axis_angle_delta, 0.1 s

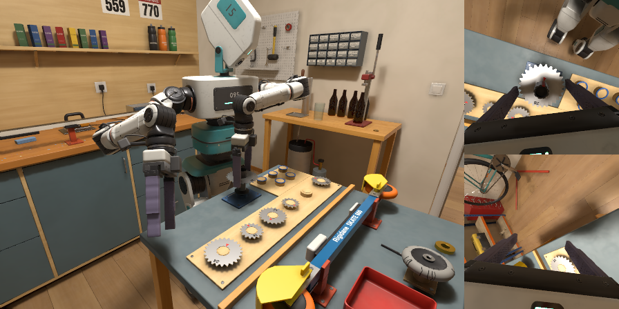R 565 -489 132, 48 -24 -84, -71 46 -53, 128. L 384 -129 87, 0 0 -100, -60 80 0, 125. Base. Camera 1025 -619 481, -77 53 -36, 57 82 0

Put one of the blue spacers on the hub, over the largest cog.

left position: 0.0 0.1 1.0; rotation: -0.98 -0.19 0.00 0.5
